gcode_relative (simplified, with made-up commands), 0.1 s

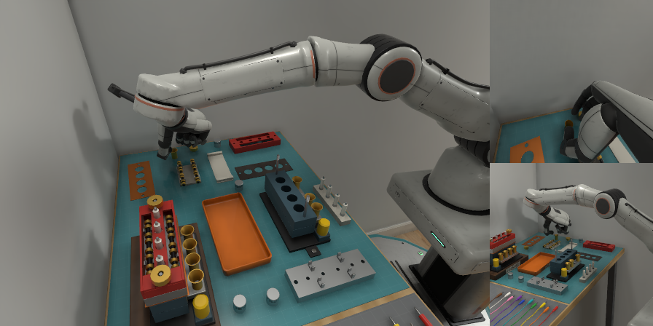R 807 -223 33, 27 -22 -94, -52 -85 5, 17, tips 24 40 155, 24 94 157, 9 62 105, -14 58 94, -31 56 84. Base. Camera 713 451 462, -13 -80 -59, -99 15 1

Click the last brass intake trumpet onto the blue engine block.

G91 G1 X-0.3 Y0.1 Z-1.7 A0.4 B0.4 C-0.5 S16.7
